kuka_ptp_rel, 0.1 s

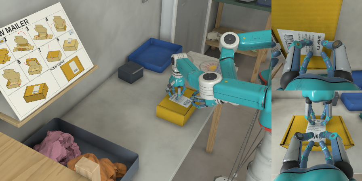R joints 89 2 -108 100 28 -104 -89, 435 20 903, 90 -12 -42, -39 -66 -64, 24, tips 0 -18 123, 18 0 123, 0 19 123, -19 0 123. L joints 82 7 -72 45 80 -83 -90, 540 1 886, 0 1 -100, 80 60 1, 36, tips 0 24 123, 24 0 123, 0 -25 123, -26 0 123. Torso joints 463. Base. Camera 217 1285 1868, 32 -74 -59, -92 -40 1

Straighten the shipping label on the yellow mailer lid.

R: PTP_REL {A1 0.01, A2 -0.06, A3 0.03, A4 0.00, A5 0.03, A6 -0.06, A7 -0.01}
L: PTP_REL {A1 -0.03, A2 0.00, A3 0.08, A4 -0.01, A5 -0.06, A6 -0.03, A7 0.97}
L: GRIP(40.6)
